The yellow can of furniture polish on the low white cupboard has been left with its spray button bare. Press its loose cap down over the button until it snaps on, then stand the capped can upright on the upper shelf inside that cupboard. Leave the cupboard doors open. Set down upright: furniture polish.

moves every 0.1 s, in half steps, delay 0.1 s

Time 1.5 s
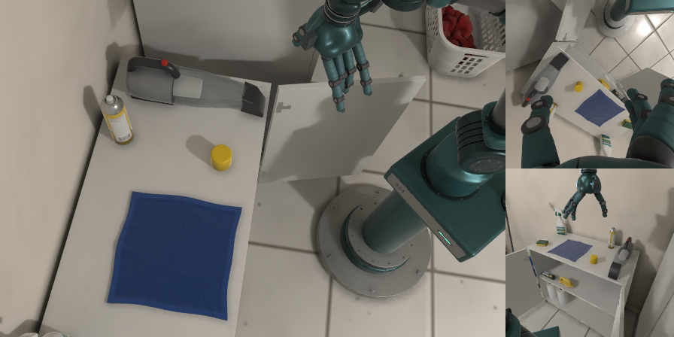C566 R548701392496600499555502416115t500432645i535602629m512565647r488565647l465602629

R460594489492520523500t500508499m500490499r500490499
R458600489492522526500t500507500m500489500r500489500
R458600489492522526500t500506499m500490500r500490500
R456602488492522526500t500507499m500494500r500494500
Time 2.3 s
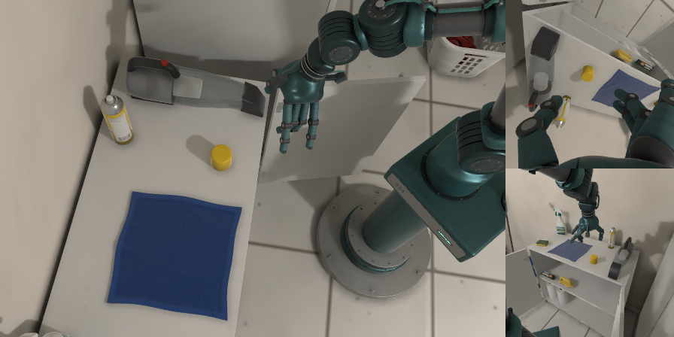C566 R530741387462593494527505404081t500447644i535602629m512547647r488547647l465602629

R456602488492522526500t500501500
R456602488492522526500t500505500
R459600488492522526500t500510500i500497503m500494500r500494500l500497503
R460594489493520524500t500502500i500498502m500501500r500501500l500498502
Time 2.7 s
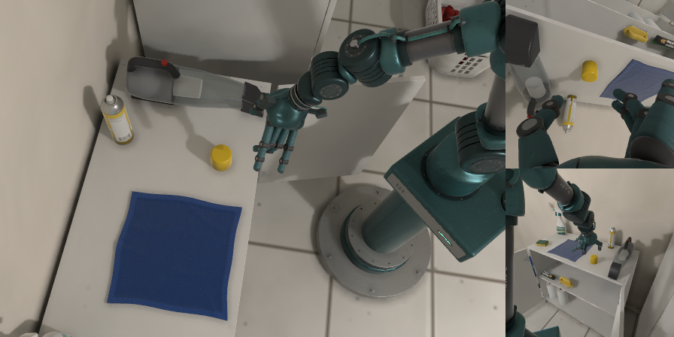C566 R521762385446584497511503401079t500449644i535603629m512545647r488545647l465603629

R468576491495516520500t500502500i500499500m500501500r500501500l500499500
R476554493496512514500i500501499l500501499
R486530496498506508500i500502498l500502498
hold
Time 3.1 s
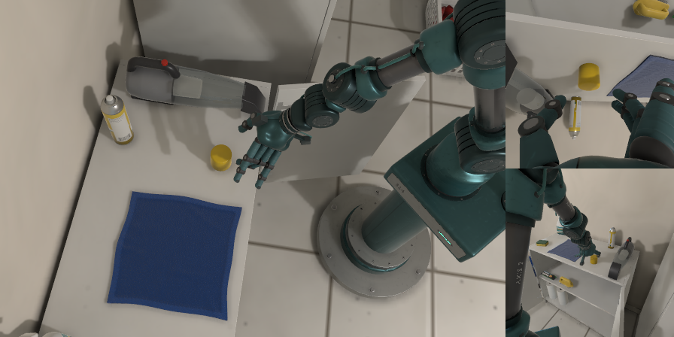C566 R515775383436577500500500400076t500451645i535600632m512545647r488545647l465600632

hold
R500500500
hold
R496506500t500502500i500502498m500497500r500497500l500502498
R483520502t500505500m500495500r500495500
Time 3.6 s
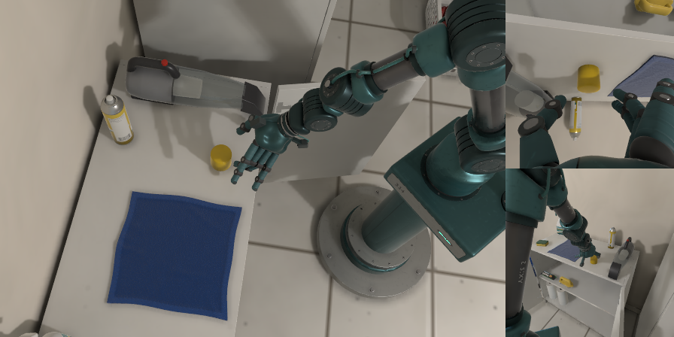C566 R514776383436577500500500400075t500452645i535601631m512545647r488545647l465601631

R471536502m500495500r500495500
R460546502
R457548503t500501500m500499500r500499500
R462544501t500502500i500501499m500498500r500498500l500501499
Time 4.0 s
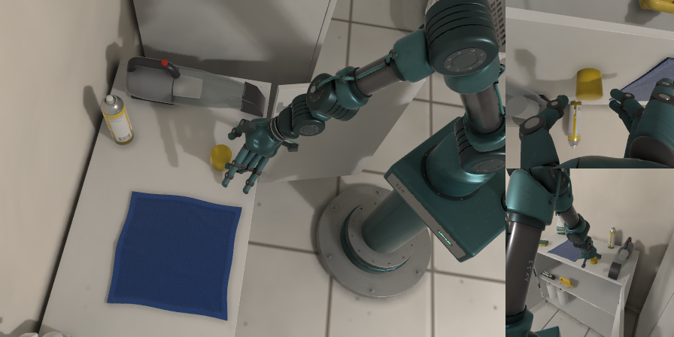C566 R507785384436577500500500400067t500455645i535600631m512541647r488541647l465600631

R474532501i500503498m500499500r500499500l500503498
R486516501i500502498m500498500r500498500l500502498
Rt500500499i500503497m500501500r500501500l500503497
Rt500501500m500501500r500501500
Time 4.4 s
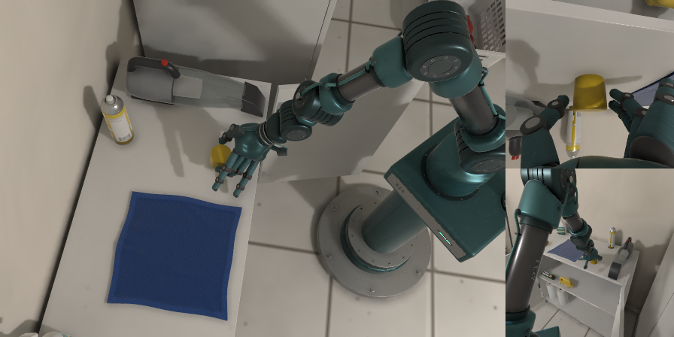C566 R503789384436577500500500400065t500456644i535602630m512540647r488540647l465602630

Rt500502500i500501499m500498500r500498500l500501499
Rt500506500m500494500r500494500
Rt500509500m500490500r500490500
Rt500511500m500490500r500490500
Rt500510500m500495500r500495500
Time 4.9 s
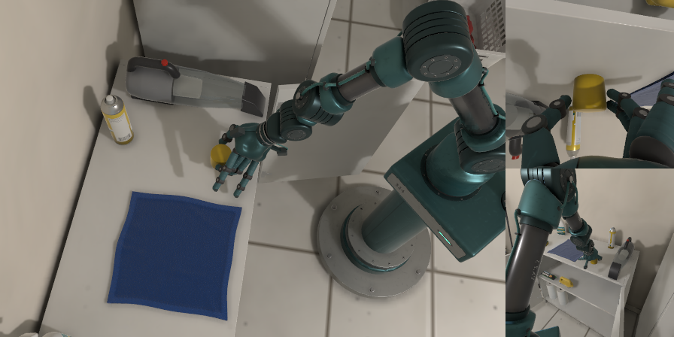C566 R503789384436577500500500400053t500462644i535602629m512532647r488533647l465602629

Rt500501500m500499500r500499500
Rt500501499i500497502m500498499r500498499l500497502
Ri500495504r500497499l500495504
hold
Rt500502500m500499500r500498500
Ri500497502l500497502
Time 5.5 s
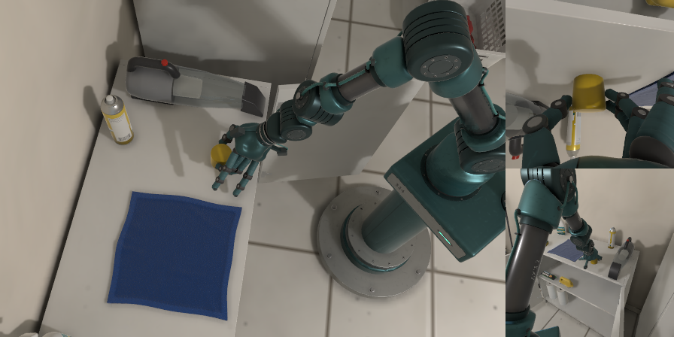C566 R503789384436577500500500400053t500462644i535598633m512532646r488533647l465598633

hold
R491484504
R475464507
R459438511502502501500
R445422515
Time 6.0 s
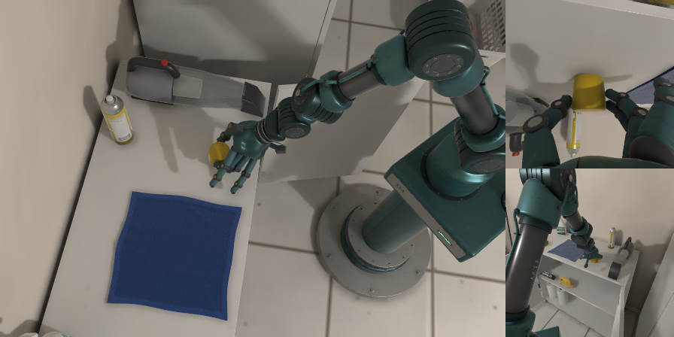C566 R500785385436577500500500400053t500462644i535596634m512532647r488533647l465596634

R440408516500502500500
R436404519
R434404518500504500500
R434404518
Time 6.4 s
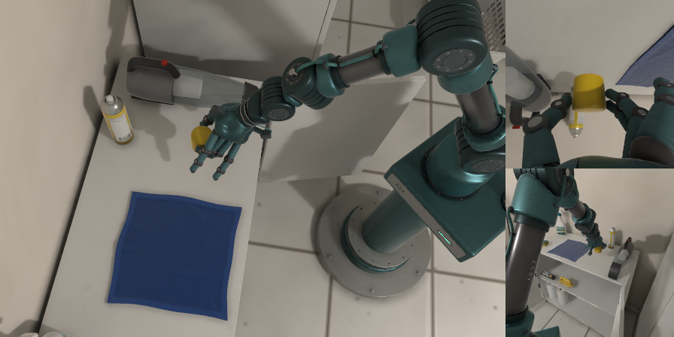C566 R489769388436577501499500400052t500462644i535596634m512532647r488532647l465596634

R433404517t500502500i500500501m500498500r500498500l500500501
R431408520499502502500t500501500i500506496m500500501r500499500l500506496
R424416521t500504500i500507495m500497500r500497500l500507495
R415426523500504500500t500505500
